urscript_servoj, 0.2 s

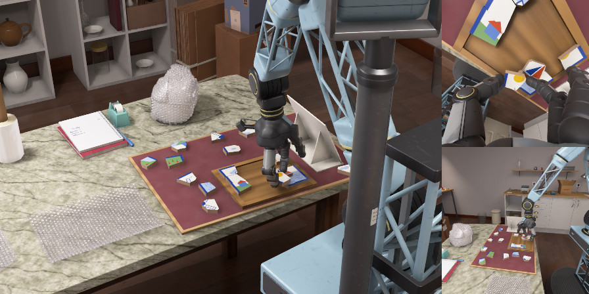R joints -15 21 -27 130 7 35 43, 508 -90 820, -8 -8 -99, 52 -86 2, 44, tips 0 -35 176, 30 106 170, 0 32 178, -30 106 170. Torso joints 371. Base. Camera -690 913 1878, 70 -48 -53, -57 -82 -2
servoj([-0.2660, 0.3647, -0.4670, 2.2736, 0.1209, 0.6126, 0.7478])
rq_move(182)
set_thumb([0.000, -0.035, 0.176])
set_index([0.030, 0.106, 0.170])
set_middle([0.000, 0.032, 0.178])
set_ring([-0.030, 0.106, 0.170])
set_torso([0.371])
set_base([0.000, 0.000, 0.0000])

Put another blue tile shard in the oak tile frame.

servoj([-0.3038, 0.4140, -0.5085, 2.2060, 0.2115, 0.6824, 0.9756])
rq_move(207)
set_thumb([0.000, -0.031, 0.175])
set_middle([0.000, 0.025, 0.176])
set_ring([-0.030, 0.106, 0.171])
set_base([0.000, 0.000, -0.0001])
